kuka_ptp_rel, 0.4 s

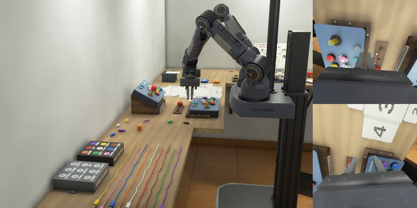R joints 11 34 10 112 -42 41 -75, 422 -228 110, 0 0 -100, -96 -27 0, 50. L joints -25 54 9 100 -37 44 -28, 410 -33 96, 0 0 -100, 100 -1 0, 10. Torso joints 568. Base. Camera 220 1979 640, 18 -94 -28, -98 -19 -2

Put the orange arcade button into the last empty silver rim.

R: PTP_REL {A1 -2.11, A2 5.64, A3 2.74, A4 -4.30, A5 -3.27, A6 1.60, A7 -8.43}
L: PTP_REL {A1 11.56, A2 -3.07, A3 -0.41, A4 -2.89, A5 -0.62, A6 1.82, A7 -12.93}
L: GRIP(45.5)
